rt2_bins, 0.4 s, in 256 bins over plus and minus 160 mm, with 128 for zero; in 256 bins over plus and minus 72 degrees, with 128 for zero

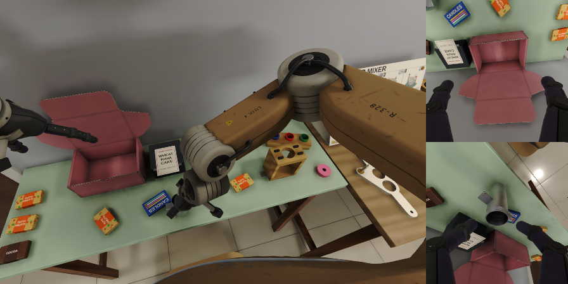R 320 12 138, 30 25 -92, -65 76 0, 57, tips 0 -37 146, 0 37 146. L 437 251 333, 34 -3 -94, 8 100 0, 126, tips 0 75 146, 0 -74 147. Base. Camera 88 -17 692, 59 -16 -80, -26 -97 0

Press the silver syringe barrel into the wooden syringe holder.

0 134 134 109 128 128 128 142 128 129 128 128 126 128 128 128 128 128 128 128 0 128 128 128 128 128 128 128 128 128
